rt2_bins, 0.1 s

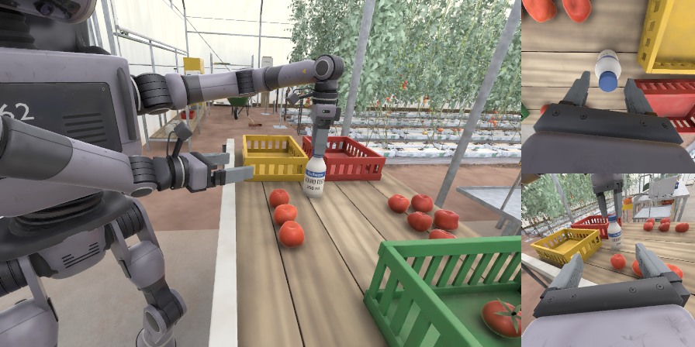R 340 276 150, 24 97 -10, 97 -24 0, 94. L 423 533 161, 0 1 -100, -57 82 1, 63. Camera 700 -90 356, -56 72 -40, 78 63 4

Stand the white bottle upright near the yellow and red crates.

0 128 128 128 128 128 128 1 119 122 141 128 128 128 85
